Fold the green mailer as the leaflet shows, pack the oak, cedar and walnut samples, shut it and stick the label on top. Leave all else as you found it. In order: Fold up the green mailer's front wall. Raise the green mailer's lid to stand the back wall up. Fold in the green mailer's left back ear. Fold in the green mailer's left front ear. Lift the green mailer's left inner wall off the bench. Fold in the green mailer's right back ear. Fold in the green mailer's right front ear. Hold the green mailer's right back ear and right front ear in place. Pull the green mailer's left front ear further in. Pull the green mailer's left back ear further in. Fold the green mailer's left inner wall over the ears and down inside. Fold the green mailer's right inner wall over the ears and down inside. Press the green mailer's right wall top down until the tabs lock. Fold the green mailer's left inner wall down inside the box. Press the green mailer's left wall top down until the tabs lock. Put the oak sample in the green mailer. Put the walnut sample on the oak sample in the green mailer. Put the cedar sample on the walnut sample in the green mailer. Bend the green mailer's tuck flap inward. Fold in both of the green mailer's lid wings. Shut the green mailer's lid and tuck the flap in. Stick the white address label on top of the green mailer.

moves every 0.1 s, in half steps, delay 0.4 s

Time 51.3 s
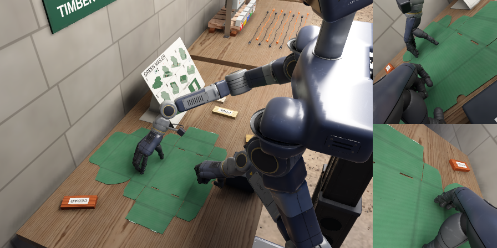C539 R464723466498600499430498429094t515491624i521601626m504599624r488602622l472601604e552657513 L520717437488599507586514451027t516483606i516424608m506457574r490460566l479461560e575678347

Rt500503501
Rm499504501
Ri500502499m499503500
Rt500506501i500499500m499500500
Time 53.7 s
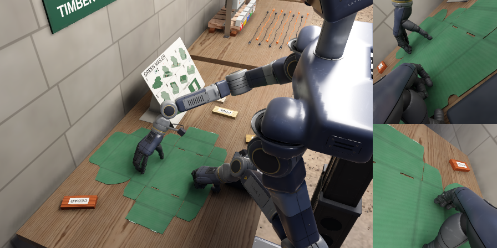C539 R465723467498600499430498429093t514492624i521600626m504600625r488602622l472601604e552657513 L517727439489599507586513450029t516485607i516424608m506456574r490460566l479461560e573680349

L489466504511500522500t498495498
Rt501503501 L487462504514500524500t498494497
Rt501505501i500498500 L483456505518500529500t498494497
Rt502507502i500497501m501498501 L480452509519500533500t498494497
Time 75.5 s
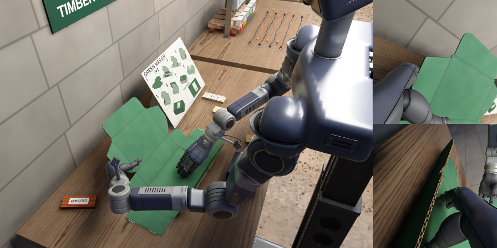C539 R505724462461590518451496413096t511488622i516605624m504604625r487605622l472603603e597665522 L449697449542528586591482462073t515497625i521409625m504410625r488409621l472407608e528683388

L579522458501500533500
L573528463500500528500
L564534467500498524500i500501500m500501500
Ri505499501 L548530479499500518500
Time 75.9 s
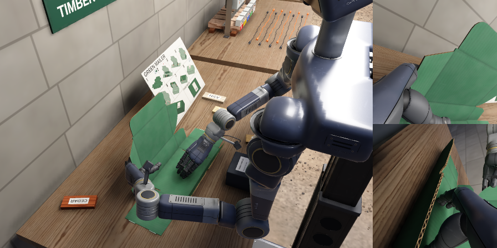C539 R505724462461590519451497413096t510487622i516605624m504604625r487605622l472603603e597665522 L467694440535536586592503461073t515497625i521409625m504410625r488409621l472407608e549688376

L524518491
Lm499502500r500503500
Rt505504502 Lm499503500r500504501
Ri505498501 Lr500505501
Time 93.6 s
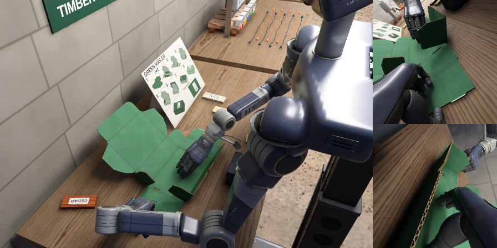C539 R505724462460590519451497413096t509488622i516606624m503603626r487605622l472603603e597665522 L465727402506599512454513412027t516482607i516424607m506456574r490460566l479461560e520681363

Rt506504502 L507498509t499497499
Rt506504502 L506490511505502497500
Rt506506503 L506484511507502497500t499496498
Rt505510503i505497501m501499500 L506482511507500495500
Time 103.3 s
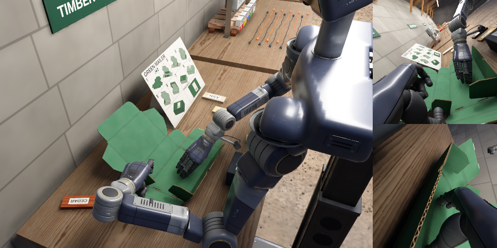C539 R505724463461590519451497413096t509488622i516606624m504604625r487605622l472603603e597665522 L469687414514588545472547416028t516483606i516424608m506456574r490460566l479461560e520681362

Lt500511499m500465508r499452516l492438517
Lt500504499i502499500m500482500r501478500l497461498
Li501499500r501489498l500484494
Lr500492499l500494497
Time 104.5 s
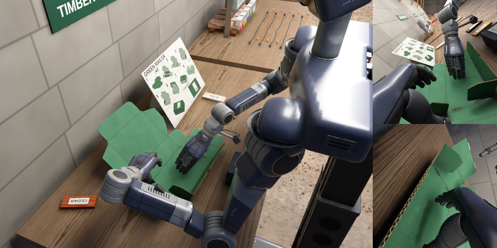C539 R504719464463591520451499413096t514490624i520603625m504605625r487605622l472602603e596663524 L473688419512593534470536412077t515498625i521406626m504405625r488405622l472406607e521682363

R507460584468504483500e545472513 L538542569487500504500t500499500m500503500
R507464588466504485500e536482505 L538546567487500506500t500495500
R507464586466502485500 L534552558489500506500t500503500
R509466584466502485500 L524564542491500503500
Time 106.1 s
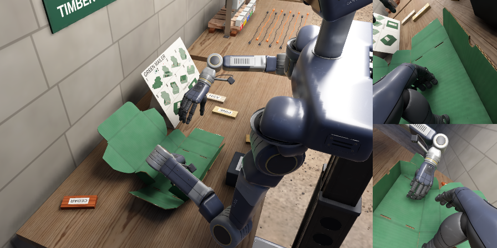C539 R509689499484596479443474422096t515489623i521605624m504606625r487606622l473601604e605648533 L491722448500600501466501406062t515492624i521415626m504415625r488414622l472412609e530685370

Lt499499500
R496500497 Lt499498501
R494500497
hold
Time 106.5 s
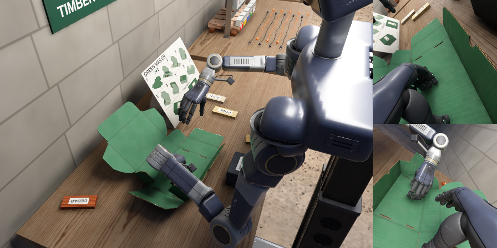C539 R509689499484596479443474422096t515489623i521605624m504606625r487606622l473601604e605648533 L492722449499600500466500406063t516493624i521415625m504415624r488414622l472412609e530685370

Lm499498501
Lt498498500
Li499497500
Rt510505502i501504499m500501500 Li499497501
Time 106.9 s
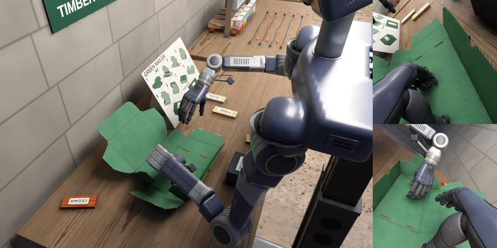C539 R508689499484596479443474422096t515489623i521605624m504606625r487606622l473601604e604648533 L491722449499600500466500406062t516492624i521415625m504415625r488414622l472412609e530685370

Rt539528500i502512495m500511498r500505499l499504498 Lm499497502
Rt558558486i504527484m500524495r498515494l496508495 L499528496
Rt548582465i505534475m500538484r497524488l492515489
Rt507586453i504525480m500534480r496526484l490517485 Lm500497501
Rt481562463i502512489m501517488l491514487 Li500497500
Rt486527482i501504496m501508492r498511491l494510490
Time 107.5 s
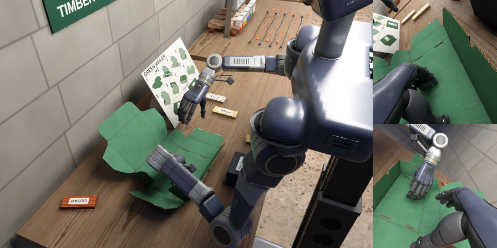C539 R508689499484596479443474422094t540504625i522612622m504613624r487609621l472602603e604648533 L492722448499600501466501406062t515492624i521415626m504415625r488414622l472412609e530686370

Rt492507496i500499501m501500500l497503496
Rt496495508i501492508m500466519r500488509l499500499
Rt489488515i502481515m500411512r504439519l504468517
Rt481483516i503480515m501396468r507402489l513429505
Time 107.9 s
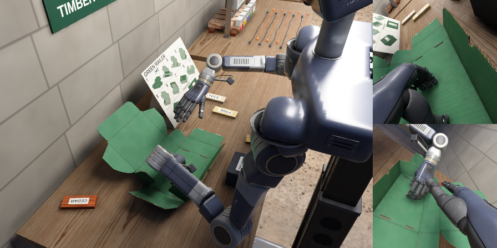C539 R508689499484596479443474422032t564598577i526641600m504649607r483638605l462618591e604648533 L491722448499600501466501406062t515492624i521415626m504415625r488414622l472412609e530686370

Rt478484510i501479512m501430439r506417447l516422471 Lt498499500i500497499
Rt484490504i500487507r504460440l510452451
Rt491495500i500491504m500499480r501494468l506486465
Rt497497500m500501495l503501486 Lt497498501
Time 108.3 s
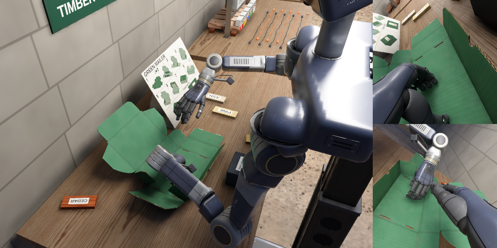C539 R508689499484596479443474422000t554592588i528628612m505585625r485600621l463602601e604648533 L491722448499600501466501406062t515492624i521415626m504414625r488414622l472412609e530686370

R498502500t499498501r500501496l501501495
R490518525501502504500t500498501m500500499
R478542561502504510500t500499500r500500498e495518491
R473556583502504514500r500500499e488524488 Lt497499500i500501500
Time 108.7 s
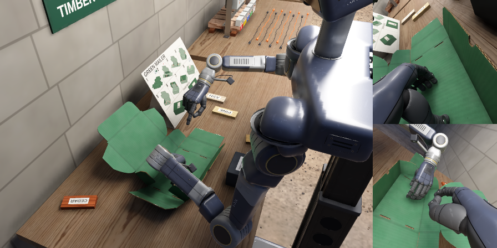C539 R508689499484596479443474422000t534580594i529612621m506540566r490537562l477537559e604648533 L491722449499600501466500406063t515492624i521413625m504415625r488414622l472412609e530686370

R473560585504504515500e480526487 Lt499497500i500503501m500500501
R471560585504504515500e474524488 Lt500493500i500505501m500502501
R471560583506504515500e465522489 Lm500501500
R475566573504504513500e459522488 Lt500493500
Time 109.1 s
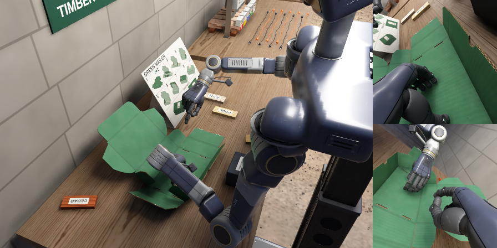C539 R506695508479596480443471423000t533578594i529610622m506540564r490538559l478538554e604650532 L492722449499600500466500406064t515492625i521412625m504415625r488414622l472412609e530686370

R477576555504504511500e455520487 Lt500494500
R481582529503504507500e458522483
R488578502e465522480
R490552476502500500500 Lt499495500
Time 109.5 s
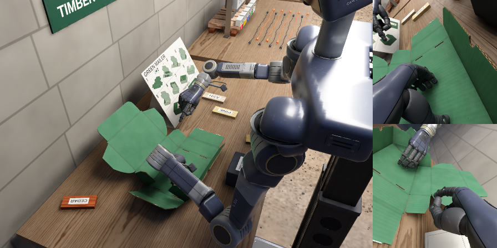C539 R499708526468593483445467424000t533578594i529610622m506540564r490538559l478538554e598655530 L491722449499600501466500406063t516493625i521413625m504415625r488414622l472412609e530686370

R488520458 Lt499496500i499504500
R500486458 Li499503500m500499500
R523464459503498496500i502503499 Lt499497500
R532456452503506492500i504510496e573496501
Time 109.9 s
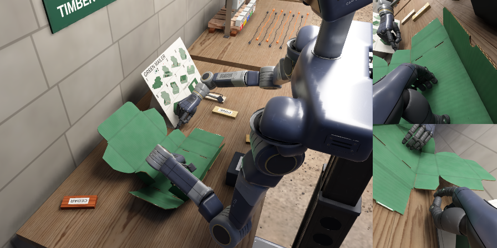C539 R496724531464592484445465424000t533578594i529610622m506540564r490538559l478538554e588660526 L491722449500600501466500406063t516493624i522413625m504416625r488414622l472412609e530685370

R531460442502520488500i505512496e582496496 Li500501500
R526470433500528486500i505512495 Lt499496500
R523476433498534484500i505507497 Lm500499501
R518482434494538485500 Lt499498501
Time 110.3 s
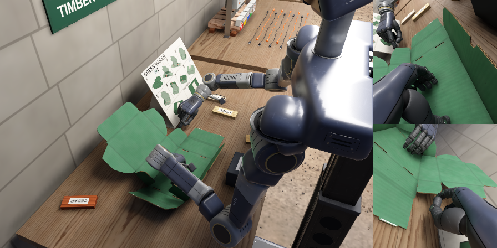C539 R499720525464592486443466425000t533578594i525601624m506540564r490538559l478538554e594662525 L492722449500600501466501406064t516495624i521415625m504416625r488414622l472412609e530685370

R510490433492538487500 Li500502501
R502500432490538488500i501501500
R497508429490540488500i501500500
R490516434491538491500i500499500 Lt499496500i500503500
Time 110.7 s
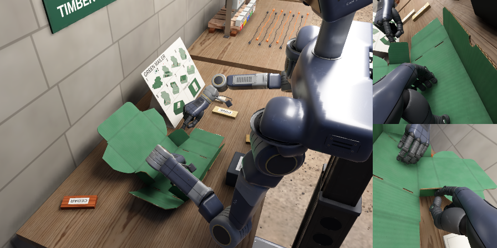C539 R504714514470595491427471438000t533578594i529612620m506540564r490538559l478538554e610661523 L491723449499600501466500406064t516493624i521413625m504414624r488414622l472412609e530686370

R485522443497538493500 Lt499495500m500501500
R479526454501534494500i499499500 Lt499494500i500504500
R472530469501524496500i499499501 Lt499495500
R472532482500512498500i499499501 Lt499496500i500503500
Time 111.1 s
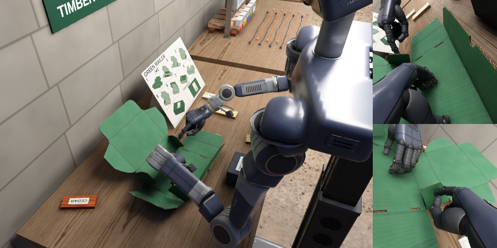C539 R506714497477597493409476467000t533578594i531613620m506540564r490538559l478538554e616661521 L491722449499600501466500406064t516493624i521413625m504415625r488414622l472412609e530686370

R483520491i499498501 Lt499497500
R494508497502502498500
Ri500498500 Lt499498501i499502501m500500501
R504490499500498500500
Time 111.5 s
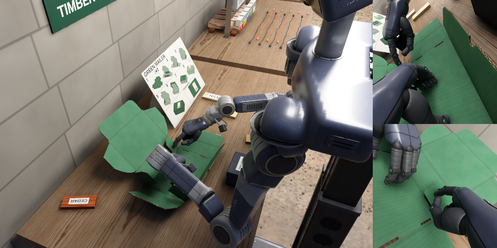C539 R501720489479598496403478487000t533578594i530612621m506540564r490538559l478538554e614674506 L491722449499600501466500406064t516493624i521413625m504414625r488414622l472412609e530686370

R523452495500492500500i500499500
R547422497500484498500i500499501 Li500502500
R570426507500476498500i500501500 Lt499495500i500504500m500501500
R587444515500472498500 Lt499494500
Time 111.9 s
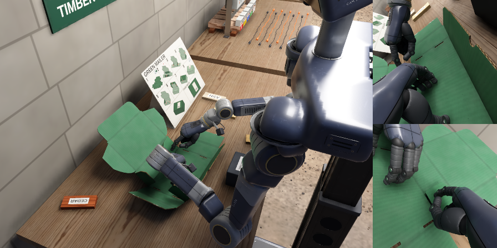C539 R500722488479598497403479489000t533578594i529610621m506540564r490538559l478538554e613677502 L491722449499600501466500406064t516493624i521413625m504415625r488414622l472412609e530686370

R598464519501470496500e578384561
R603478516501468496500e576372548 Lt499494500
R605494512500466498500e565362540 Lt499495500
R608508511500468498500e558378517 Lt499496500i500503500
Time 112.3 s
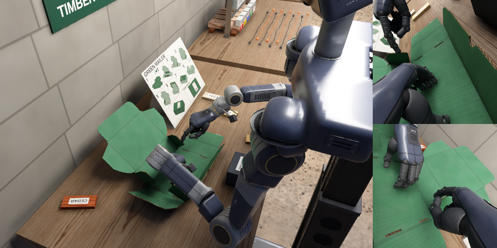C539 R510708488479598495405479478000t533578594i529609622m506540564r490538559l478538554e620667512 L491722449499600501466500406064t516493624i521413625m504415625r488414622l472412609e530686370

R605518512501470496500e554416488
R590532508500472498500e539450482 Lt499497500i500502500
R554558504500476498500e511498492 Lm500500501
R519572509500482498500e488536500 Lt499498501
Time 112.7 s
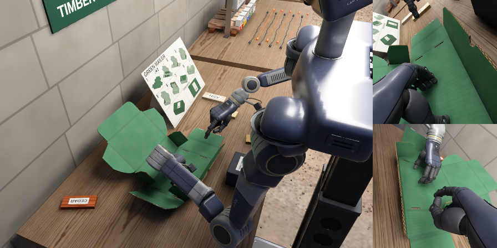C539 R535703492483598492414481453000t533578594i529610621m506540564r490538559l478538554e636640523 L491722449499600501466500406064t516493624i521413625m504415625r488414622l472412609e530685370

R493556519498488498500e474540508
R475528529500488498500e464524521
R455498529503484496500e447506540
R440478523503480496500e431496552 Lt499497500
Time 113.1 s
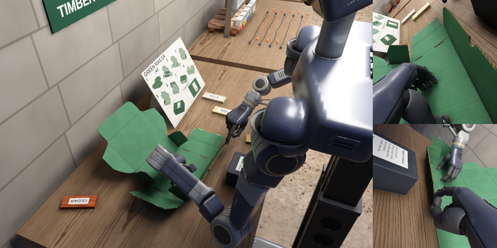C539 R552713493486598489424482438000t533578594i529610621m506540564r490538559l478538554e644630520 L491722449499600501466501406064t516493624i521413625m504415625r488414622l472412609e530686370

R432472510503478496500e426502547 Lt499496500i500502501
R430476497505478497500i499501500
R431484485505478497500
R433492474504478499500
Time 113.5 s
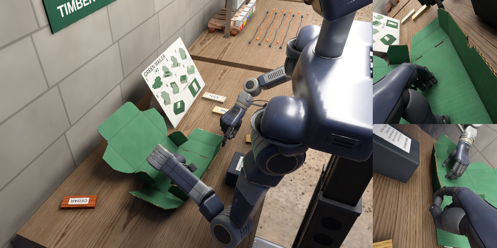C539 R546717499488599488431483430000t533578594i529609621m506540564r490538559l478538554e637636525 L491722449499600500466500406064t516493624i521414625m504415625r488414622l472412609e530685370

R439502460504476499500i500503499
R449510452504478499500e416506517
R466518442504486499500e432504510
R483524439504492499500e453508503
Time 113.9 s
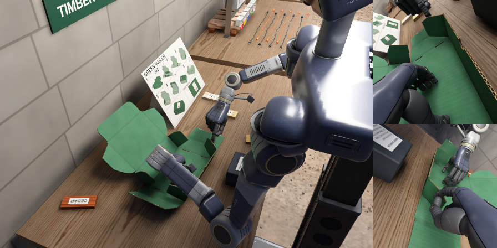C539 R533712499492599489442486420000t533578594i529608622m506540564r490538559l478538554e619636535 L491722449499600501466501406064t516493624i521413625m504415625r488414622l472412609e530685370

R503528444e474510498
R511524455i500502499e490508498
R508514475e498506498
Re500504498
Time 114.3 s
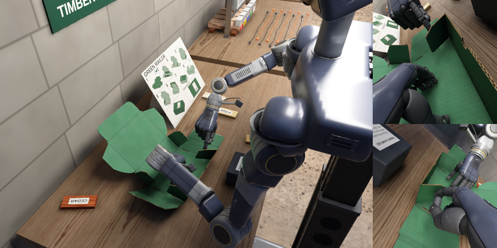C539 R522715487495599491456490411000t533578594i528610622m506540564r490538559l478538554e602637538 L491722449499600501466501406064t516493624i522413625m505415625r488414622l472412609e530685370

hold
R495490503i501500500
R486458510
R479426515500502498500i501499500
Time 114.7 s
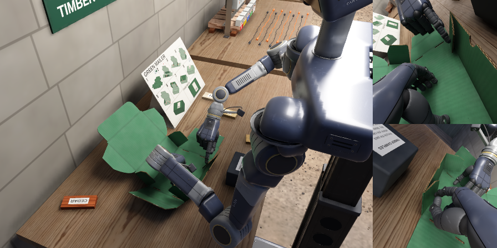C539 R524719480495600491456490411000t533578594i528611621m506540564r490538559l478538554e598639538 L491722449499600501466501406064t516493624i521413626m504415625r488414622l472412609e530685370

R477410505500506500500e495444517
R481414503495510503500i500499500e508454511
R488436523487516508500
R499460548480522513500
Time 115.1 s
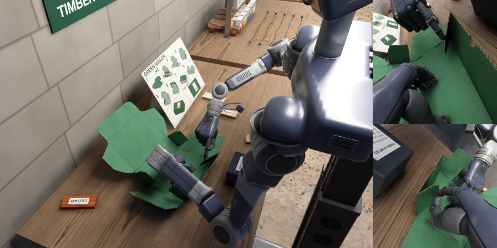C539 R522713481495600492456490411000t533578594i529611621m506540564r490538559l478538554e598637539 L491722449499600501466501406064t516493624i521413626m505415625r488414622l472412609e530685370

R505482570477524517500
R508498580475522518500e584560456
R508504582475520518500e566558455
R505504572477518515500e545550460
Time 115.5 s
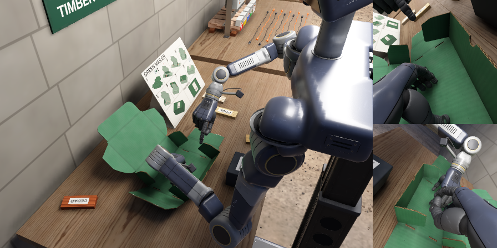C539 R519698483492599488450485415000t533578594i529610621m506540564r490538559l478538554e602630541 L491722449500600501466501406064t516493624i522413626m505414625r488414622l472412609e530685370

R502502539487510508500e520528477
R498502510
R496502499
hold
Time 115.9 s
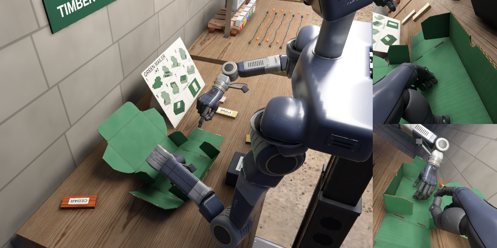C539 R521695501474592471439461431000t533578594i529610621m506540564r490538559l478538554e620641532 L491722449499600501466501406064t516493624i521413626m504415625r488414622l472412609e530685370

hold
hold
R496502497
hold
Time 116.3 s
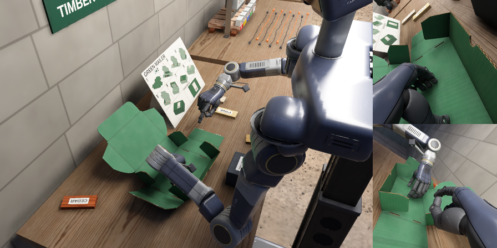C539 R521695504471590468439457434000t533578594i529610621m506540564r490538559l478538554e623645529 L491722449499600501466501406064t516493624i521413626m504415625r488414622l472412609e530685370

R496502499
hold
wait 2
Rt502501500i500503499m500499502
Rt512506499i500514493m500499522r500496507l500499502
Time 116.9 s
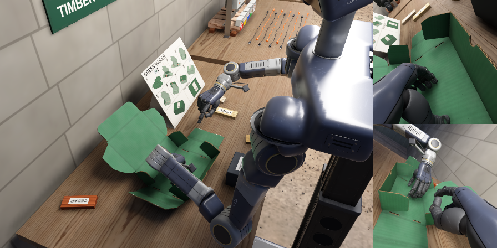C539 R521696505471590468439457434000t533578594i529610621m506540564r490538559l478538554e622645529 L491722449499600501466501406064t516493624i521413626m504415625r488414622l472412609e530685370

Rt519514493i498521488m499530556r499509543l499500523
Rt519520486i498527480m499588552r494556562l491526547
Rt511520481i498519484m499611513r493603534l480573537
Rt506513484i499511489m500583481r494593500l481581509
Rt499507492i500505495r497550481l490554487
Rm500510491r499514490
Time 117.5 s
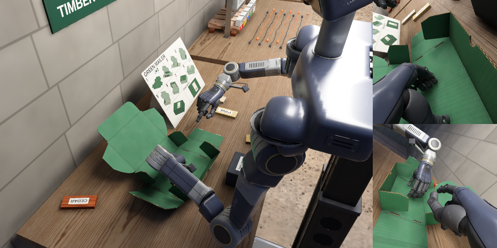C539 R521696505471590468439457434000t545584594i528623615m505540591r490533572l478535560e622645529 L491722449499600501466501406064t516493624i521413626m504415625r488414622l472412609e530685370

R496500497t498500501r499509491l501508492
R477518488491502495500t499500500l501505495
R453542479478502486500i500500499r500504495l500504496
R436556472469500481500
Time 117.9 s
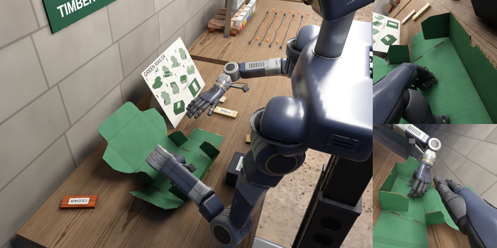C539 R521696505471590468439457434029t557603574i527643597m504651604r483638605l459616592e622645529 L491722449499600501466501406064t516493624i521413626m504415625r488414622l472412609e530685370

R432558469467500481500i500500499e402538503
R440560469471500481500
R454562471476500484500i500500501
R480558475483500491500
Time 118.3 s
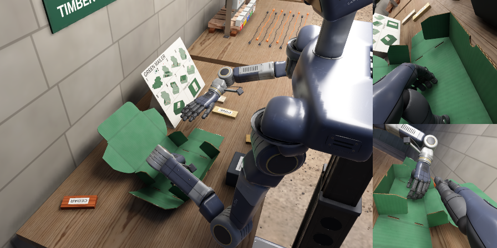C539 R514701501476588459435454439030t556604574i527643597m504654602r482645598l460622586e616649530 L491722449499600501466501406064t516493624i521413626m504415625r488414622l472412609e530685370

R503548482
R518530487e514512490
R525514484i500501499
R527504480
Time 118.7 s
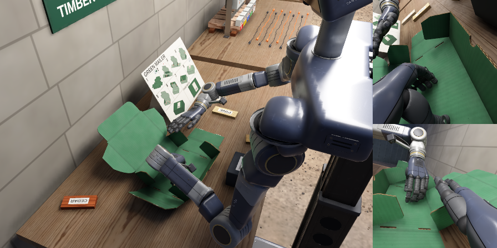C539 R504712495487580442430451448030t556604574i527644596m504654602r482645597l460622585e596657528 L491722449500600501466501406064t516493624i522413626m505415625r488414622l472412609e530685370

R528502474i500501498
R531502472l500499502
R533504473e533498495
R532508477i500501498l500497504
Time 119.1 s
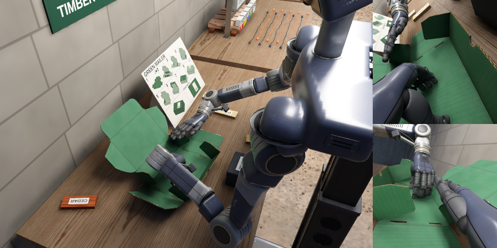C539 R508719491487578439429450450030t556604574i527644596m504654602r483645597l460624584e597661525 L491722449499600501466501406064t516493624i521413626m505415625r488414622l472412609e530685370

R532514479501500496500i500501498l501496505
R523512485i500502497l501496505
R509508493i500502497l500496505
Rl499496505
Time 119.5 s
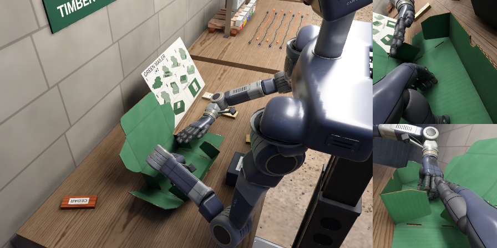C539 R514719486486579440430449450029t556604574i527642598m504654602r483645597l460626581e605662523 L491722449499600501466501406064t516493624i521413626m505415625r488414622l472412609e530685370

Rl499496504
Rl498495505
L501524494t499497500
L503494492t499498500
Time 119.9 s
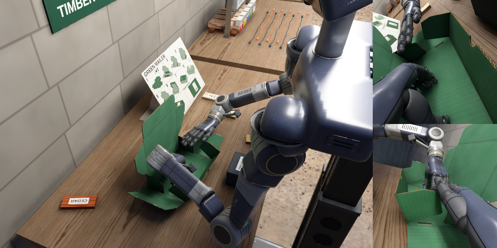C539 R518720483486579440429450450029t556604574i526641600m504654602r483645597l461625583e610663522 L491722449499600501466501406064t516493624i521413626m504415625r488414622l472412609e530685370

L505456491t499499500i500501500m500499500r500499500l500499500
Rl498495504 L505420493t500502500i500499500m500499500
R504504499l497495505 L507408491r500498500
L509412481500502500500m500499500r500499500
